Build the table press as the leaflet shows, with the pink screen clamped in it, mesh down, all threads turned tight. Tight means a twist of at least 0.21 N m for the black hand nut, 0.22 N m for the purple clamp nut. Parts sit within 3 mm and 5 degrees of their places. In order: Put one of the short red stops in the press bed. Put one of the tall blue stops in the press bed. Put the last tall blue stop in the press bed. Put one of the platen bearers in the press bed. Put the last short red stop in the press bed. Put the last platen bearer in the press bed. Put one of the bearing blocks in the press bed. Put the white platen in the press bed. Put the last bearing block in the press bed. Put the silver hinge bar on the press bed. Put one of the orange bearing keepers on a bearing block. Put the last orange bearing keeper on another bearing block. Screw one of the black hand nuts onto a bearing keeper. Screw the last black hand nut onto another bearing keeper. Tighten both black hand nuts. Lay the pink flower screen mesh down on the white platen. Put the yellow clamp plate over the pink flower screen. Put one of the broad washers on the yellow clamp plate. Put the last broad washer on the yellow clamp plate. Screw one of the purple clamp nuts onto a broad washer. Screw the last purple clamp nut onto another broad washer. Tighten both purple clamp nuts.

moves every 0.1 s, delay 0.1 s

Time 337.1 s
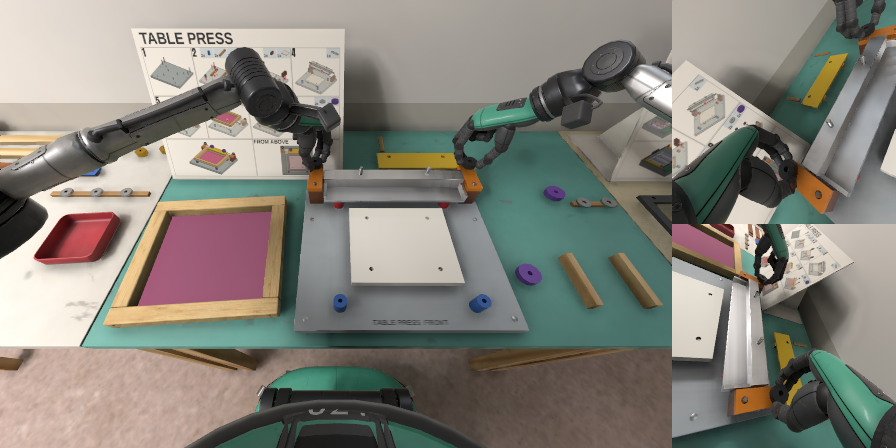C555 R574589352501600498429502570021t514529624i524565625m506565625r490541558l478541553e622543260 L489589352497600499438497422020t515470624i524434625m506435625r490459557l479461552e406549285 E500546

R499500498500548500500t503521493r500501499 L500499500499548499500
R498500498500548500500t503520494i499490497l500501499 L500499500499547499500t502479493i498512497r499499499l500499499
R498500499500550500500t504519494r499501499 L500499500499549499500
R498500499500551500500r499501499e492502515 L500499500500551499500
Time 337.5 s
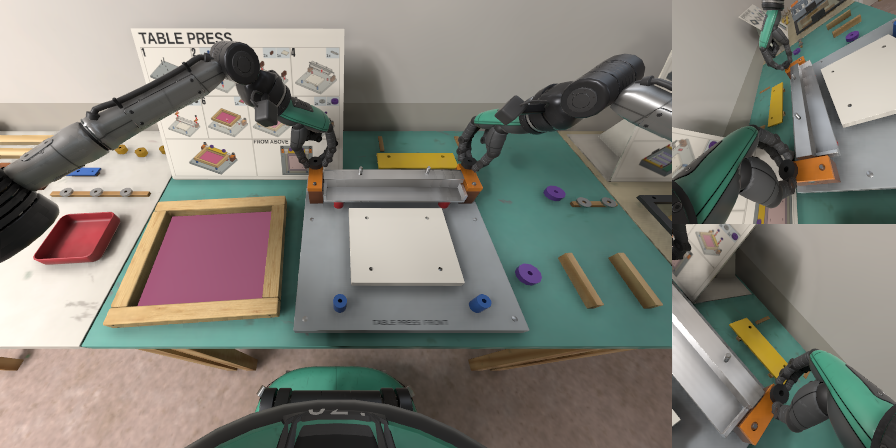C555 R574589352499600498491502600021t514529624i524565625m507566625r490541557l478542551e623542257 L489589352498600498402498480021t515470624i525434626m506435625r490458556l478459551e412550288 E500546

R498500499500553499500i498490497r499501499 L500500500500553500500r500498499l500499500
R498500500500554499500t505519494r500502499 L500500499500554500500
R498500500499555499500 L500500500500554500500t502480494i498511497m499509497
R498499500499550499500e471508538 L500499500500549500500
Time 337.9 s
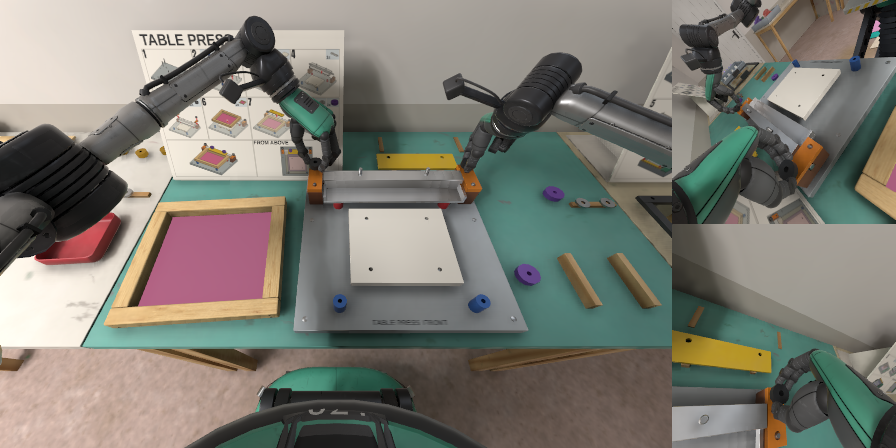C555 R573589352498600499563502578021t515529624i524565625m507565625r490543556l478542551e616545269 L489589353499600499416500554021t515471624i525434626m506435625r490457556l478458551e433546297 E500546

R498499500500531498500t504521494i498489497 L500499499500530500500t503481494
R498499500500512498500 L500499499500511501500i498510497m500508497
Lt502481494m500506498
hold
